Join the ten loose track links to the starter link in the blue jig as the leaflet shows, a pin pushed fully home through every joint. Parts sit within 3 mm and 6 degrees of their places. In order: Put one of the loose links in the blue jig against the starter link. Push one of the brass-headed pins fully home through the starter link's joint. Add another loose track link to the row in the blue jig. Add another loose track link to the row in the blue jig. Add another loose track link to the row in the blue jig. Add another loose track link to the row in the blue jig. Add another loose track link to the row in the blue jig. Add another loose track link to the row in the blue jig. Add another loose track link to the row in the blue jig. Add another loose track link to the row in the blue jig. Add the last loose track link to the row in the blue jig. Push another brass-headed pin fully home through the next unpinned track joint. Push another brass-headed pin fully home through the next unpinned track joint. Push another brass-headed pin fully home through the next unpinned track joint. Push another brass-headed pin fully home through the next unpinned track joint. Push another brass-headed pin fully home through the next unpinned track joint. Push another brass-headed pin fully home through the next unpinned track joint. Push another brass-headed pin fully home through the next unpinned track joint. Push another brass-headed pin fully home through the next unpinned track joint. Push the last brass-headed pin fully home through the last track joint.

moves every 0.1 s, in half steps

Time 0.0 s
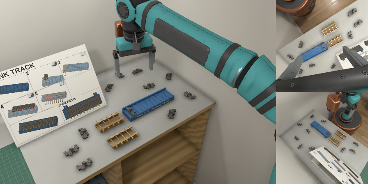C539 R498629436500600500405500469110

R503498498
R494490490500498500500
R480478479500494500460
R456490459500490500460
R432522438500488500460
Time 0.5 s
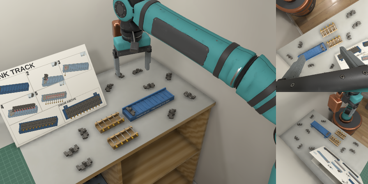C539 R495628434500600500406500467085

R415560423500484500460
R410586417500484500462
R411598419500482500500
R414604421499482503500
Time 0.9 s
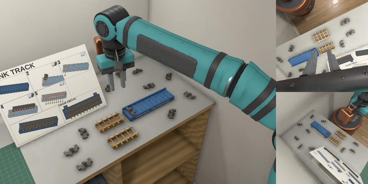C539 R481639422501600500409501459028

R415608423499482503500
R416610424499484503500
R418614426500484500500
R420616427500484500500
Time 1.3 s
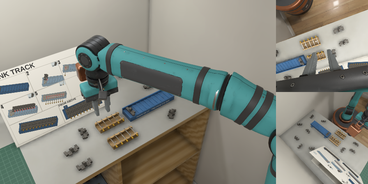C539 R468656410500600500413500451028

R421618429501482502500
R425620431499482503500
R431624437499482503500
R441628445498484501500
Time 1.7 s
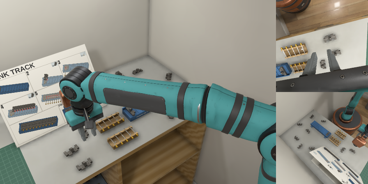C539 R456675399500600500418501442028

R456616459498486501500
R473596472498488501500
R489566486
R498534492501496502500
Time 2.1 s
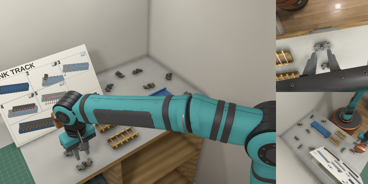C539 R450692393501600500423500437028

hold
hold
R502498499
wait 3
R503496498
R503494498
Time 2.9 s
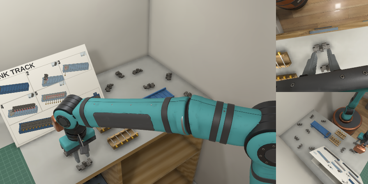C539 R450694393500600500423500436028

hold
hold
hold
R503500501500500500496
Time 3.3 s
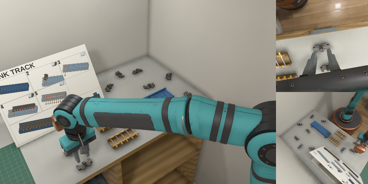C539 R450694393500600500423500436028

R504514502
R504530502
R504542502
R504544500
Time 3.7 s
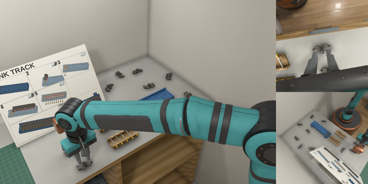C539 R450699394500600500423500436024

R504534500
R503524498
R502512499
hold
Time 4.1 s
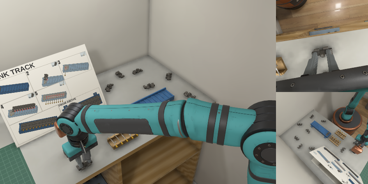C539 R450703394500600500423500436024

hold
R502496499498498501476
hold
hold
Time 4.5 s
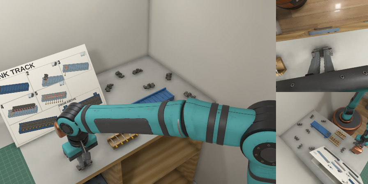C539 R450703394500600500423500436011

R502498499500500500500
hold
hold
R508470505500492500500
R514442515501480502500
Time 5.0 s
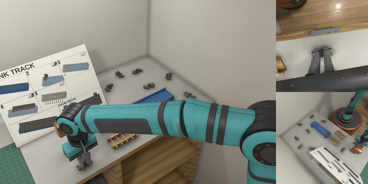C539 R450703394500600500424500435011

R534418545501462502500
R555414574500446500500
R574426602500436500500
R584438615500430500500
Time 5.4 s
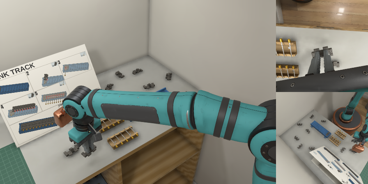C539 R456691403500600499442499419011

R589452624500430500500
R590462625502428499500
R592470629502430499500
R592474629502428499500
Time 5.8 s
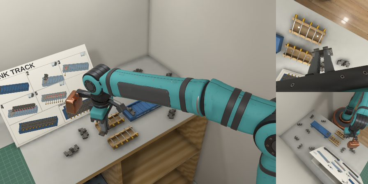C539 R470684423500600499477499403011

R595478629502430499500
R594482630502428499500
R594490630502430499500
R592500629502430499500
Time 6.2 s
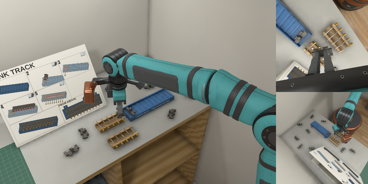C539 R484681444500600499516500401011

R588520622502432499500
R578540609502434499500
R558554580502446499500
R535558546501460497500
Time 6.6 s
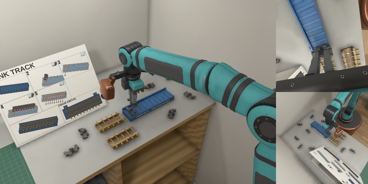C539 R496686462500600500550500413011

R517542520
R508524505500488500500
R503506501
hold
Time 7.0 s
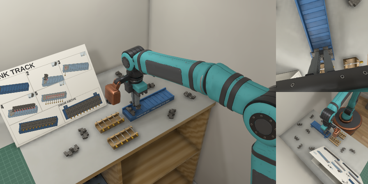C539 R498692464500600500558500419011

R502496499500500500500
hold
R502500496
R501506495
R501512495
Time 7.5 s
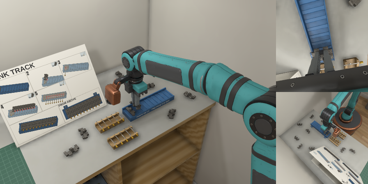C539 R498692464501600500558499419011

R501516495
R502516496
R501516497
R500510496
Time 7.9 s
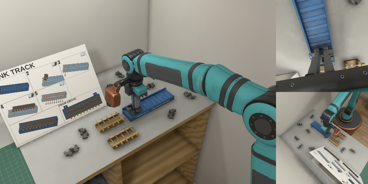C539 R498695464501600500558499419011

R496506493
R493502493
R491500494
R494500494
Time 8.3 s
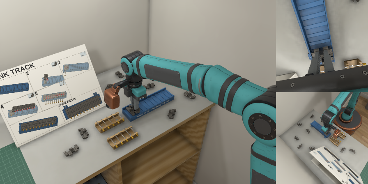C539 R497697463501600500558499419011

R497502495
R499504498
hold
R502500499
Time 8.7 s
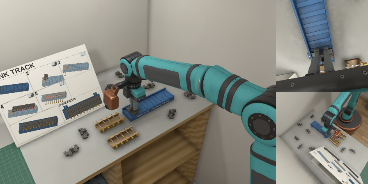C539 R496697462501600500558499419011

hold
hold
R502498499500500500511
hold
hold
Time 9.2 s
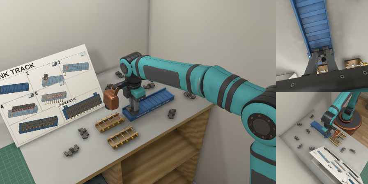C539 R496698462501600500558499419022

hold
R502484499501504502500
R502462496499512503500
R497448488497532507493
R491452473496556512500
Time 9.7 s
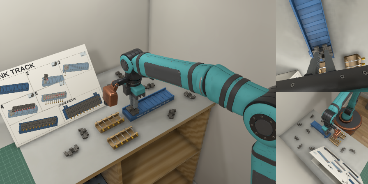C539 R496693462499600499551500414015

R482468459493578516500
R478482452495588519500
R476492449496594521500
R476496449499594522500
